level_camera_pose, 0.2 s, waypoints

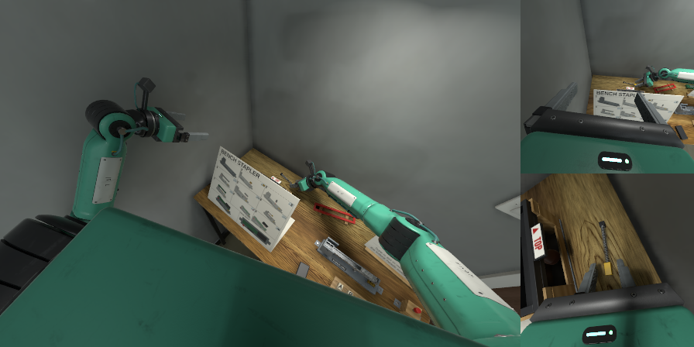R 187 812 543, -47 78 42, 78 15 61, 37. L -213 363 460, 53 57 63, 73 9 -68, 110. Base. Camera 837, 0 80 60, 100 0 0
R547703386453578542578515561037 L447591365553557563573509432110 B500500500

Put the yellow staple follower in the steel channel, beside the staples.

R546703386453578542578515561004
